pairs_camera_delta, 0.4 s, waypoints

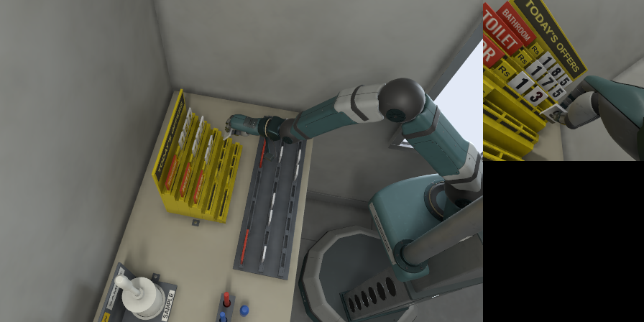R -39 -102 1286, -44 13 89, -82 -47 -33, 0, tips 15 36 124, 17 52 125, 6 44 63. Base. Camera 1245, 3 -47 -88

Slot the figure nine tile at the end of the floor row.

position x=-31 y=-9 z=+9 rotation rx=+1.8 ry=-2.8 rz=+0.9 thumb thumb_x=+1 thumb_y=+9 thumb_z=-3 index index_x=+2 index_y=-8 index_z=-4 middle middle_x=+0 middle_y=+0 middle_z=+0 | base forward=+0 left=+0 turn_left=+0.1
